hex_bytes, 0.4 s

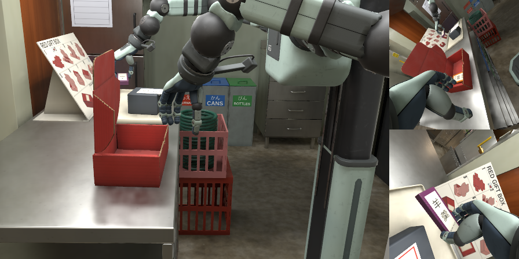R -252 251 1367, -4 98 18, -98 0 -21, 35, tips 12 16 104, 18 63 105, 3 64 105, -10 63 102. L -14 223 713, 0 100 0, 55 0 -83, 62, tips 13 -2 104, 18 -76 105, 3 -77 105, -10 -77 102. Base. Camera 1244, 1 31 95, 100 -2 0

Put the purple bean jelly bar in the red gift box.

B8E7807797667FA444C118008008008008008008008008008008008008008008008008008003C1800800800800800800800800800800800800800800800
